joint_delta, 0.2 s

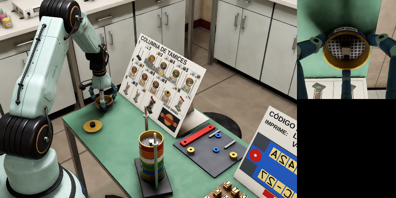R joints -39 45 95 -5 37 -15, 418 338 30, 1 0 -100, 54 84 0, 72, tips 0 -44 147, 38 22 147, -39 22 146. Torso joints 321. Base. Camera -131 -763 922, 47 65 -59, 79 -61 -4

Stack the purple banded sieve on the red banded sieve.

R499474506502519498486t500513498i483490496m516491496 B500500500
